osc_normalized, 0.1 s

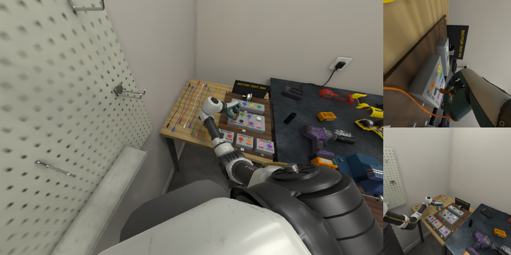R 426 -482 85, -59 -55 -59, 65 -76 5, 0, tips 18 35 106, 20 56 108, 6 45 63, -10 43 56, -22 42 51. Base. Head -22 53. Camera 62 -32 666, 55 -22 -81, -37 -93 0

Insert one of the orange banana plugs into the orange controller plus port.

[0.002, -0.015, -0.012, -0.017, -0.006, 0.014, 1.00, 0.000, 0.000, 0.000, 0.000, 0.000, 0.000, 0.000, 0.000, 0.000, 0.000, 0.000, 0.000, 0.000, 0.000, 0.000, 0.000, 0.000, 0.000, 0.000, 0.000]
